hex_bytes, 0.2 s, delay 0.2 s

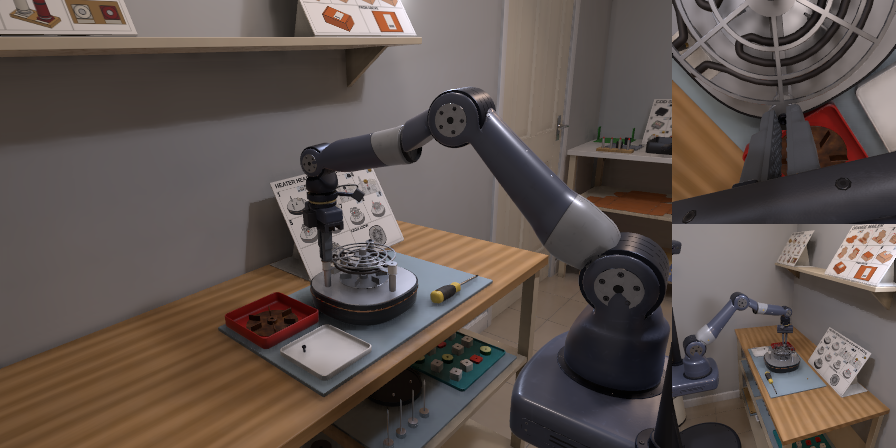R -46 419 1048, 0 100 1, 45 1 -89, 8. Base. Camera 571, -2 31 95, 100 5 0

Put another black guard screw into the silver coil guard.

8037F97F38027FEC30FFF800800800
